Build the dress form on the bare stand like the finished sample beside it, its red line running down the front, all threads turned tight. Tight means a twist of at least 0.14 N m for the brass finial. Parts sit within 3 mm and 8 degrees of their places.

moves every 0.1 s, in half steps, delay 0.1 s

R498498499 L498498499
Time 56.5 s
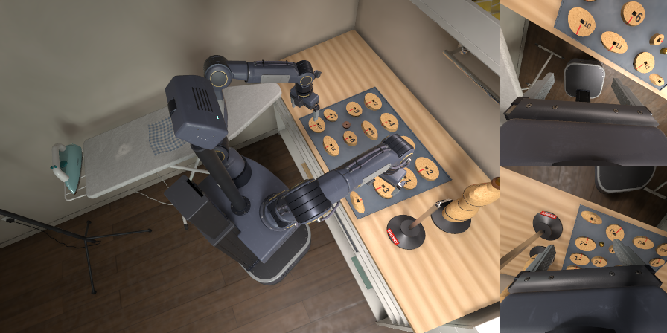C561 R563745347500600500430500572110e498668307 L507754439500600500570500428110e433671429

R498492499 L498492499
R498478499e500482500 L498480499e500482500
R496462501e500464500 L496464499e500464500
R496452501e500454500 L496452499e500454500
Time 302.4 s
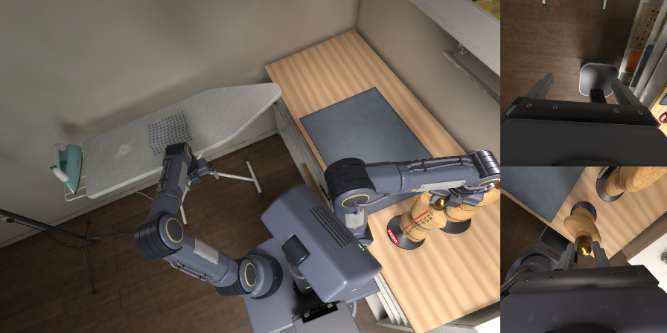C561 R598726320500600500595500468034e522652310 L401743359500600500594500533110e410658286

R501500498500380500500
R501500498499380502500e512500462
R500498497499380502500
R500498497500380500500
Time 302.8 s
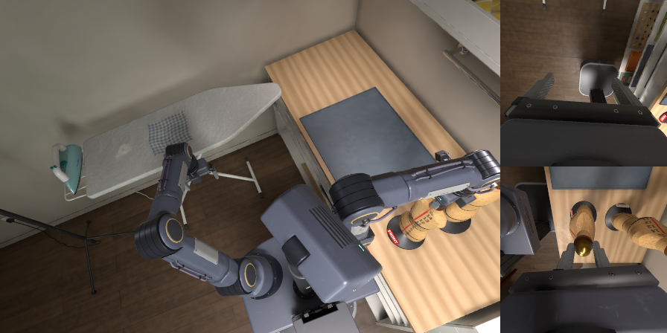C561 R598726320500600499585500552034e524652301 L401743359500600500594500533110e410658286

R501498498502380501500
R501500498502378501500
R501500498500380500500
R500500497500380500500e517506458
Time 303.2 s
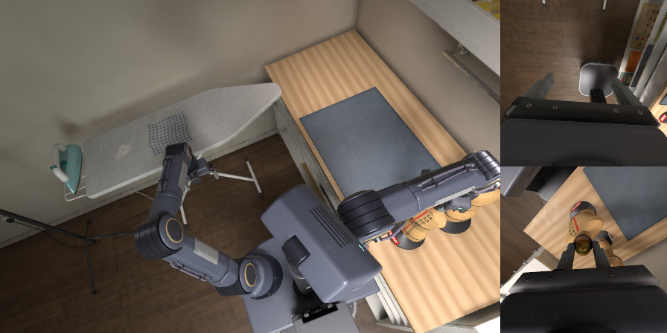C561 R599726320500600500514500599034e528653291 L401743359500600500594500533110e410658286

R500500497500382500500
R501500498500382500500
R501498498500380500500
R501498498500378500500
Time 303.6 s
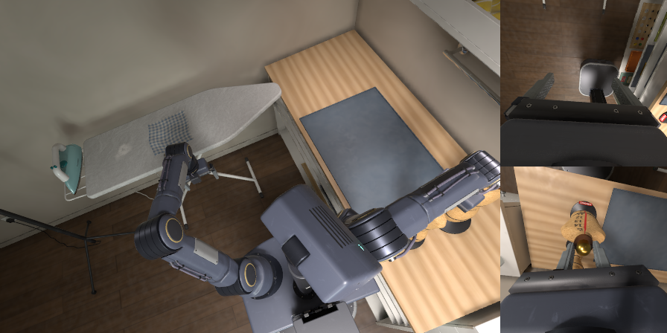C561 R599726320500600500434500575034e532655281 L401743359500600500594500533110e410658286

R500500500500382500500
R498500499500380500500
R500500497500380500500
R501500498500380500500e540528453
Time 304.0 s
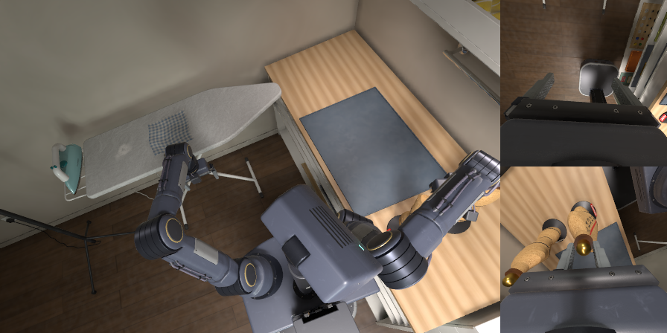C561 R598726320500600500400500497034e539659270 L401743359500600500594500533110e410658286

R500500500500380500500
R500498500500380500500
R501498498500390500486
R501500498500436500500
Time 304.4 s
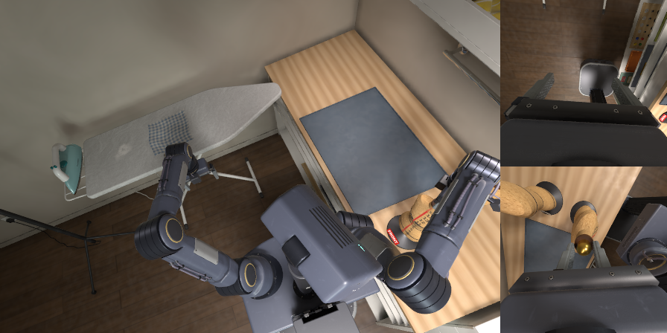C561 R599726320500600500438500422034e549666260 L401743359500600500594500533110e410658286

R498500499500478500500
hold
R498498499500500500500
hold
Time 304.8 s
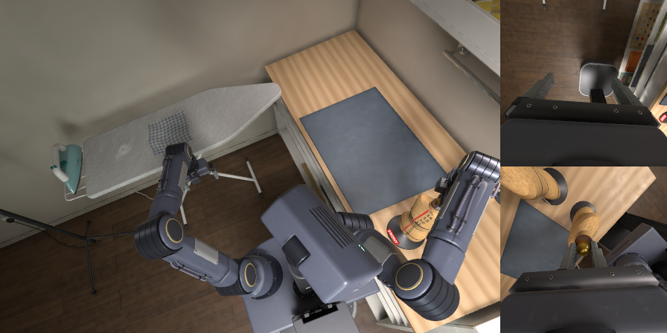C561 R598726320500600500454500411026e553669257 L401743359500600500594500533110e410658286

R500498500500510500500
R500498500500550500493
R500498500500590500504
R500498500500608500500
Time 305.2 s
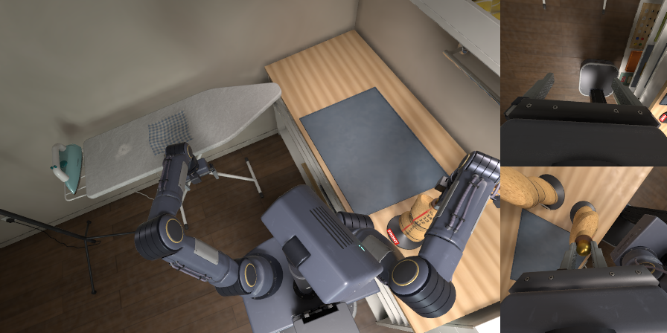C561 R598726320500600500435500424026e551668258 L401743359500600500594500533110e410658286

R500498500500612500500
R500498500500612500500
R500498500500612500500
R500498500500610500500
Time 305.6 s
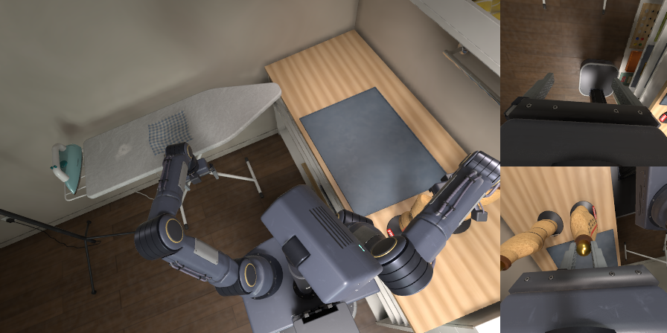C561 R598727320500600500400500495026e541660267 L401743359500600500594500533110e410658286

R500498500498612499500
R500498500498612499500
R501500498500612500500
R501500498500610500500
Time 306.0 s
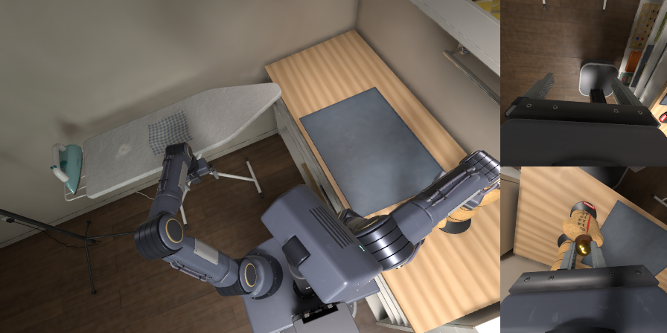C561 R598727320500600500428500570026e534656278 L401743359500600500594500533110e410658286

R500498500500610500500
R500500500500610500500
R500500500498612499500
R501500498498610499500e480494550
